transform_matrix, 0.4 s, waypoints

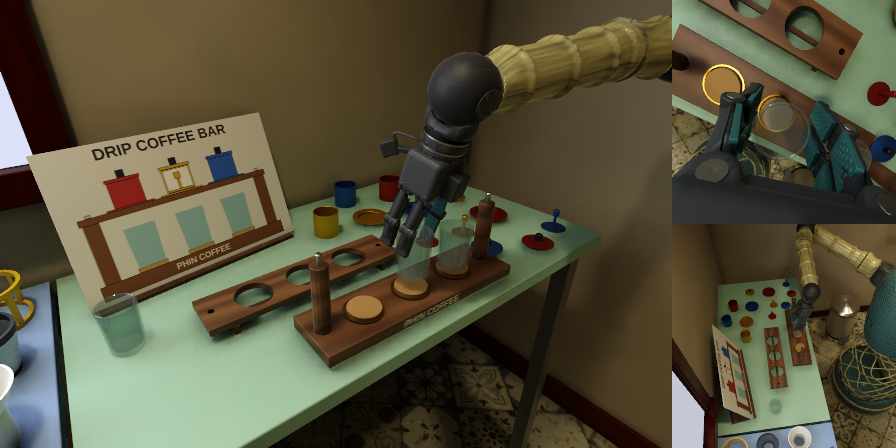R 606 -42 131, 29 5 -96, 18 -98 1, 55. Camera 210 367 433, 74 -50 -45, -58 -82 -3
matrix: 0.939 0.185 0.290 0.606 0.178 -0.983 0.050 -0.042 0.295 0.005 -0.956 0.131; gripper: 0.055

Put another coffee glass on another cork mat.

matrix: 0.939 0.185 0.290 0.607 0.178 -0.983 0.049 -0.040 0.295 0.005 -0.956 0.111; gripper: 0.066
